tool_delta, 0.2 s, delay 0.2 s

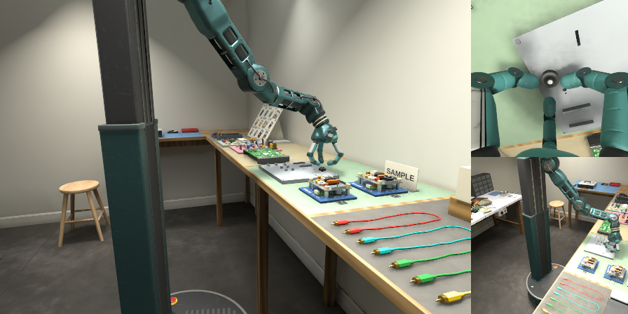R 338 252 1034, 0 100 0, -82 0 58, 33, tips 0 -25 136, 22 13 136, -22 13 137. Base. Camera 277, 0 20 98, 100 2 0

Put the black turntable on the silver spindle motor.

R500500525500500500501t500500500i500501501m500500500 B500500500
